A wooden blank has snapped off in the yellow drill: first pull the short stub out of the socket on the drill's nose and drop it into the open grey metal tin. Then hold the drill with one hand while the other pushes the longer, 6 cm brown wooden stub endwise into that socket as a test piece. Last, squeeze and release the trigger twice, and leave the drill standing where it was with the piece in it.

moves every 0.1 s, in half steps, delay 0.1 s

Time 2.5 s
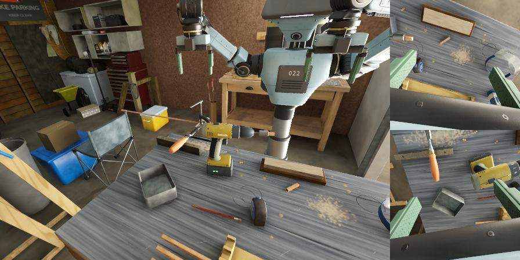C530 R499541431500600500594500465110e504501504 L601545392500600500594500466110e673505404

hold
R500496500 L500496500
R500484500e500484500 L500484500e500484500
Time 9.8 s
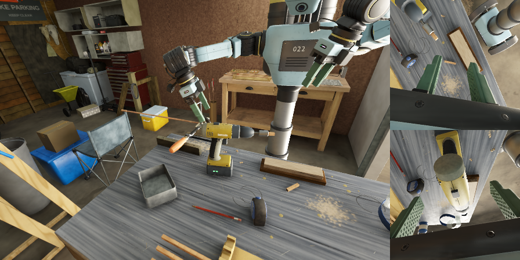C530 R506575409541591491523500597100e489535488 L589549394472593523588515545040e677495395

R500500500 L473566500521450512500
L473564500521450512500e509526491
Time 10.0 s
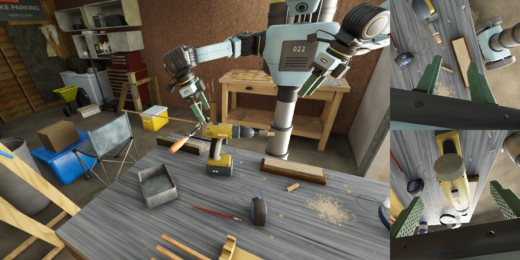C530 R506575409541591491523500597100e489535488 L585557394463590524577515562040e679499393

L473564500521450512500e505520494
L473564500521450512500
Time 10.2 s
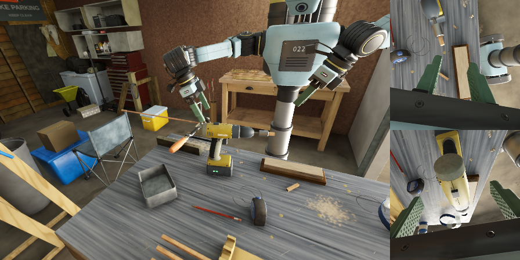C530 R506575409541591491523500597100e489535488 L582564394455586523563512577040e680502392

L476560497520454511500
L479550498517460510500
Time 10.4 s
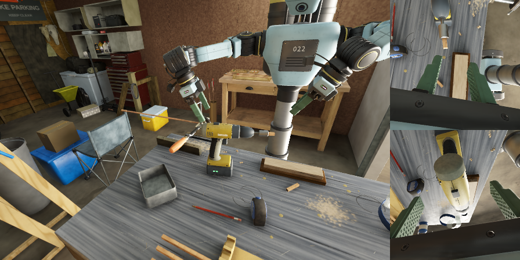C530 R506574409541591491523500597100e489535488 L579571393447582521546508588040e680504392

L483538497513470508500
L490526500508480504500
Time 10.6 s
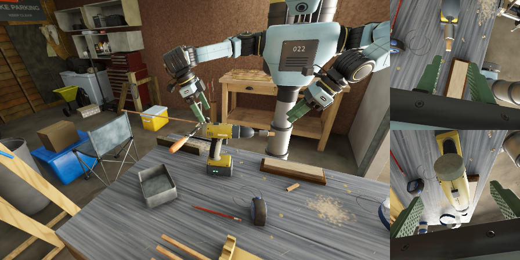C530 R506575409541591491523500597100e489535488 L577577393441579517532503595040e679506391

L494512499504488502500
hold
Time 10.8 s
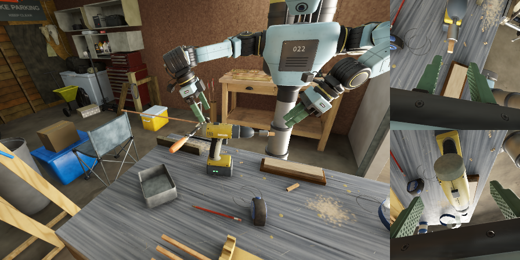C530 R506575409541591491523500597100e489535488 L576580393438577515524500597040e678507391

hold
R509516496500500500474 L489516495
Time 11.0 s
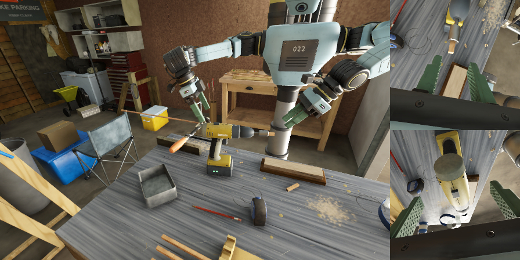C530 R506575409541591491523500597100e489535488 L576580393437576514522500598040e677506391

R517534493 L475530493
R526554489 L464538498
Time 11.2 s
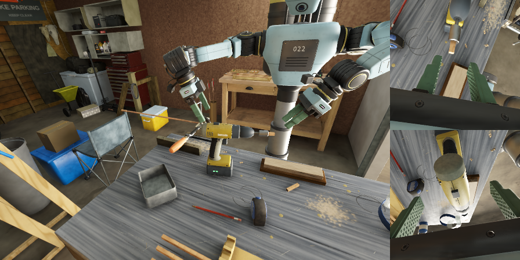C530 R507576409541591490523500597094e489536488 L575581392437577514522500598040e676507391

R531564488 L461536503500500500488
R534566489 L467530506
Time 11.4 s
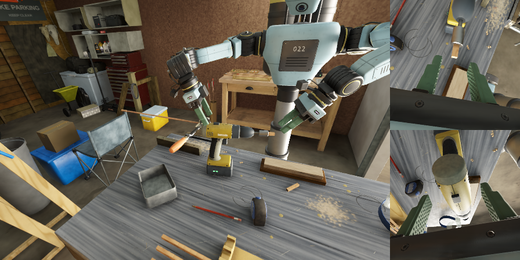C530 R510581407541591491523500597074e490538487 L571586392437577514522500597040e672510390

R532560490 L479520505
R526548492 L491510504
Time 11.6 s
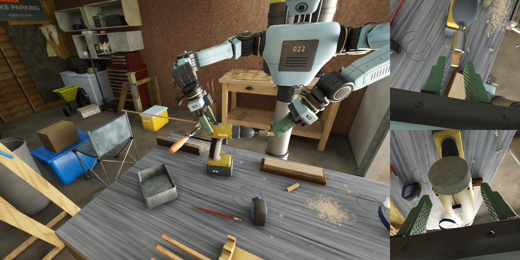C530 R513589406541591491523500597074e490541486 L567589393437577515523500597028e668513390

R518534495
R509516499
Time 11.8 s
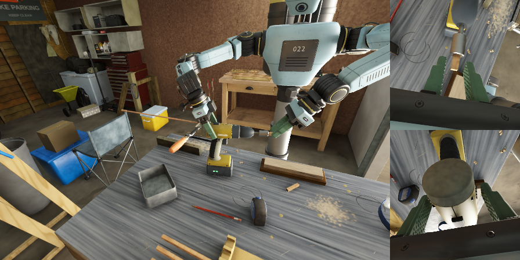C530 R516594405541591491523500597074e491544485 L566590393437577515522500597028e666514390

hold
R498500501
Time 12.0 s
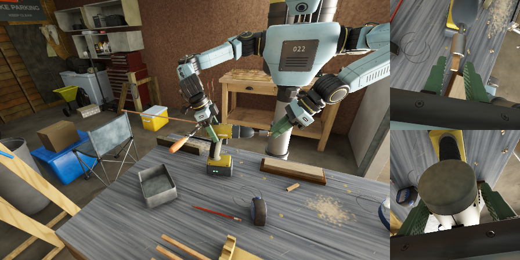C530 R518596405541591491523500597074e492545485 L566590393437577514522500597028e666513390

R500500500500500500460 L500500500500500500472
R499500498500500500460
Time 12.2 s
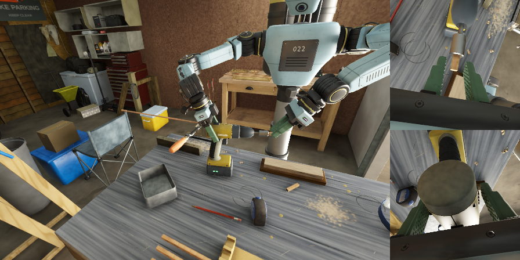C530 R517596405541591491523500597074e492544485 L566590393437577514522500597028e666513390

R499500498500500500460
R499500498500500500490
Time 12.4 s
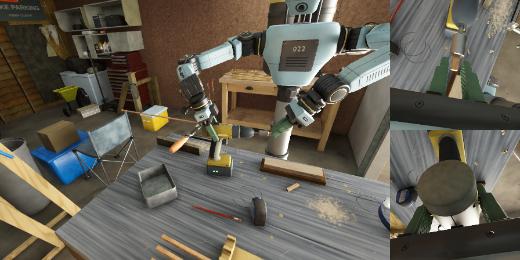C530 R518596405541591491523500597058e492545485 L566590393437577514522500597012e666513390

R499500498500500500490
R499500498500500500490
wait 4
L512500496
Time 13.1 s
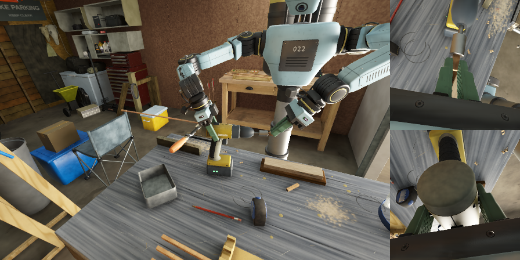C530 R518596405541591491522500597058e492545485 L566590393437577514522500597009e666513390

L524500493
L536500489
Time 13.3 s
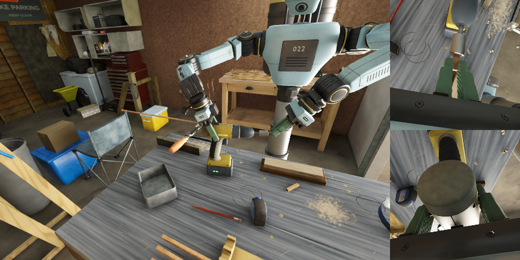C530 R518596405541591491522500598058e492545484 L567590393437576514522500597009e667513390

L545500488
L556496485
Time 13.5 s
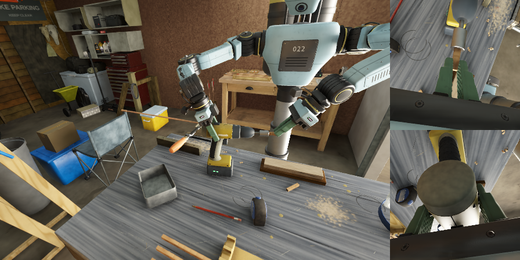C530 R518596405541591491522500598058e492545484 L570590392437576515523500597009e670514390

R494500502500502500534 L557486484
L539462490
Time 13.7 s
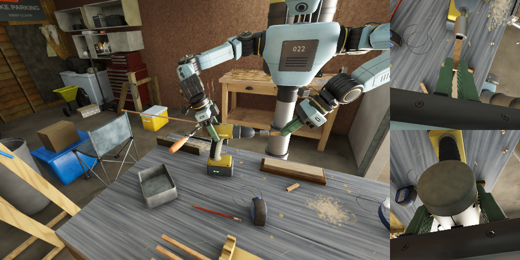C530 R518596405541591491522500598058e492545484 L576590391437576514522500597009e675513390

L513442501e520464508
L498442504e509462509
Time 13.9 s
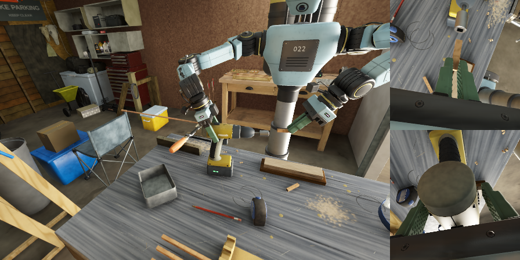C530 R518596405541591491523500597084e492545485 L579584390437576514522500597009e680511390

R498496501 L495456503
R494476502 L498478501
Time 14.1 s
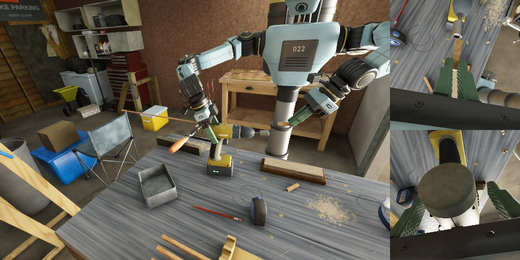C530 R517596405541591490523500597092e492545485 L579578391437577514522500597009e681507391

R488454501e493476505 L500494500
R485434503e492468503
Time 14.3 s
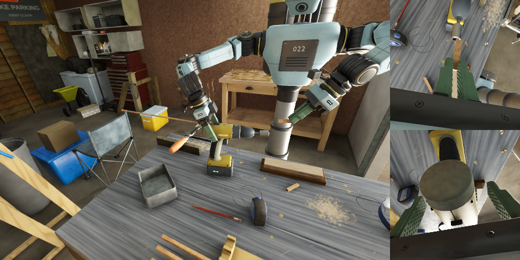C530 R516593405541591490523500597092e491544485 L579577391437577514522500597009e681505391

R488426504499500498500e494472502
R517438496498500494500e498478497
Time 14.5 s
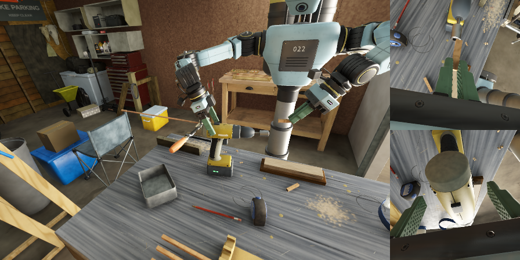C530 R515585405541591490523500597092e490540485 L579577391437577514522500597009e681505391

R552460488499500491500e504494488
R590478479498500487500e510508476
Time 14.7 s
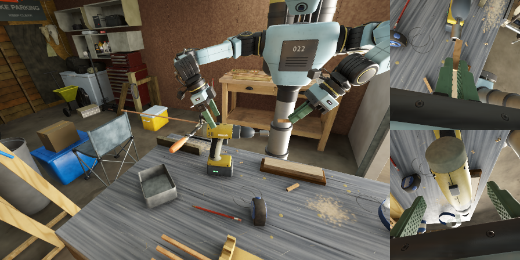C530 R518579405544589489523500597092e490538485 L578577391437577514522500597009e681505391

R613488472496500483460e514514468
R624490472495500482460e518516463
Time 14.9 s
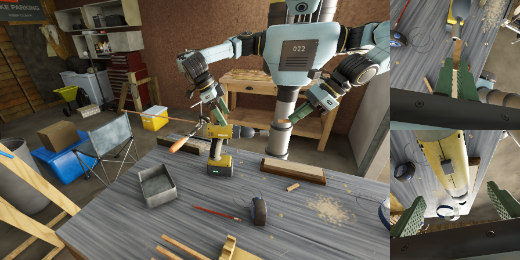C530 R528577402548587489523500597089e491538483 L579577391437577514522500597009e681505391

R627490472496500481460e522516458
R618490473496500483468
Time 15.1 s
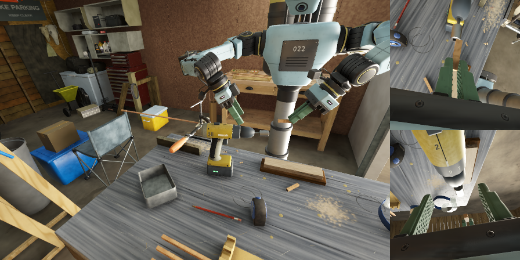C530 R542576399554583487523500597060e493540479 L578577391437577514522500597009e681505391

R603492477497500485500
R575492482496500488500
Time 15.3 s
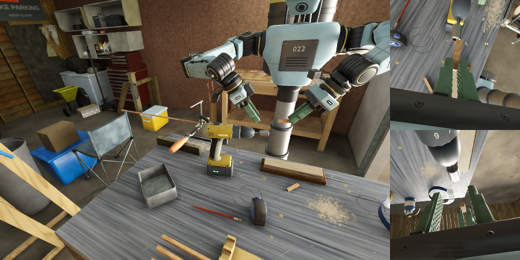C530 R554575396559580486523500597036e496542474 L579577391437577514522500597009e681505391

R550496487497500492500
R525498494
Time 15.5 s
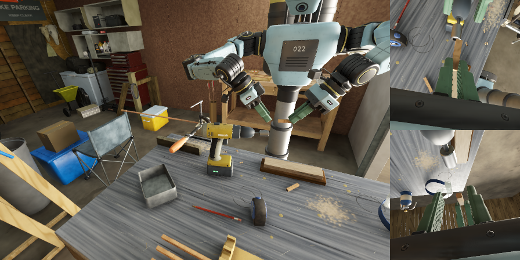C530 R562575394562577485523500597036e498544471 L579577391437577514522500597009e681505391

hold
hold
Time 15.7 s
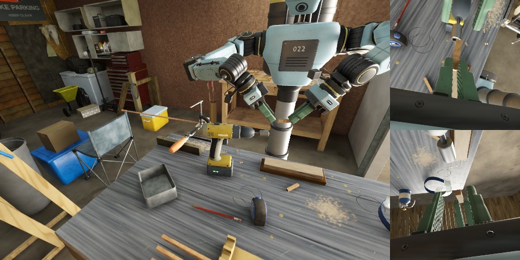C530 R564574394562577485523500597036e499544470 L579577391437577514522500597009e681505391

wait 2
R518512497
R537522496502498499492
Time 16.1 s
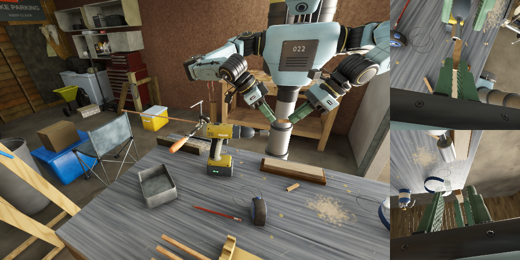C530 R564574394562577485523500597036e499544469 L579577391437577514522500597009e681505391

R544520493
R538512491500500500500
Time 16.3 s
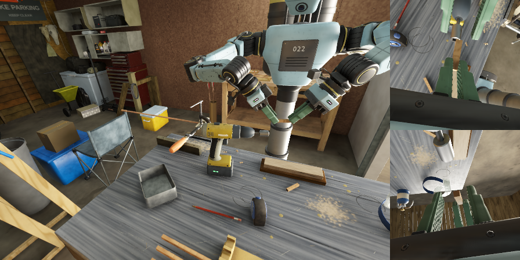C530 R568577394563577486522500597035e500546468 L578577391437577514522500597009e681505391

R521506495
hold
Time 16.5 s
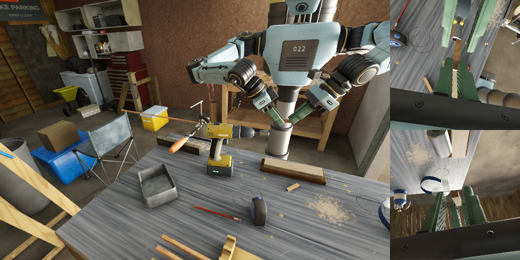C530 R572578393563577486522500597028e502547466 L579577391437577514522500597009e681505391

hold
R500500500500500500472
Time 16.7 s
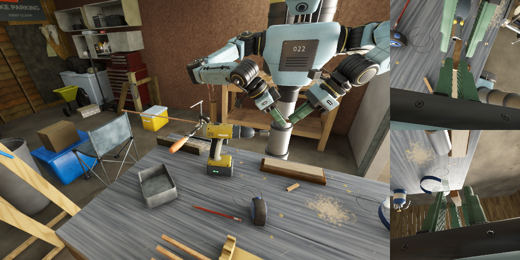C530 R573578393563577486522500597028e503547465 L579577391437577514522500597009e681505391

hold
hold
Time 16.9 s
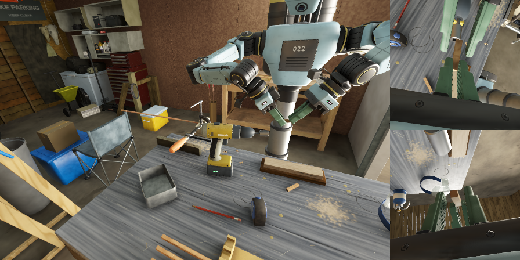C530 R573578393563577486522500597022e503547465 L578577391437577514522500597009e681505391

hold
hold
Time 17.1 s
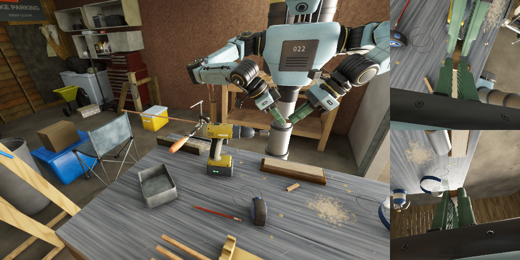C530 R573578393563577486522500598009e503547465 L579577391437577514522500597009e681505391

hold
L500500500500502500529
hold
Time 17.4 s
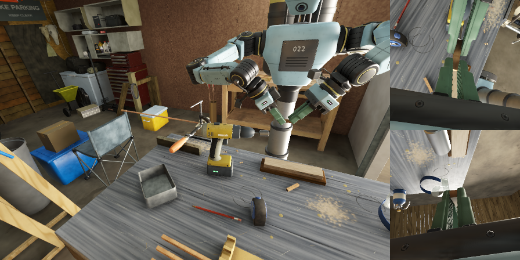C530 R573578393563577486522500598009e503547465 L579577391437577514522500597009e681505391

L500500500500500500500
hold
